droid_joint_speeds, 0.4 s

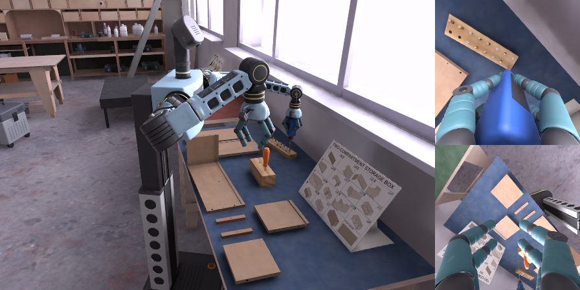R joints 142 82 -110 111 -71 113 52, 373 -376 1321, 5 3 -100, -94 35 -4, 36, tips 19 -26 131, 19 26 131, -19 26 131, -19 -26 131. L joints 78 52 -88 57 -92 81 -20, 556 434 1034, -2 0 -100, 90 -43 -2, 16, tips 20 15 129, 19 -17 130, -19 -16 130, -19 16 130. Torso joints 861. Base. Camera 397 -1275 1735, -14 89 -43, 99 15 -1

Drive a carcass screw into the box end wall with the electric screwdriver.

[-0.01, -0.02, 0.00, -0.01, 0.00, -0.01, 0.00, 0.68, 0.000, 0.000, 0.000, 0.000, 0.000, 0.000, 0.000, 0.000, 0.000, 0.000, 0.000, 0.000, -0.02, -0.03, 0.00, -0.05, 0.00, -0.01, -0.02, 0.99, 0.000, 0.000, 0.000, 0.000, 0.000, 0.000, 0.000, 0.000, 0.000, 0.000, 0.000, 0.000, 0.000, 0.000, 0.000, 0.000]
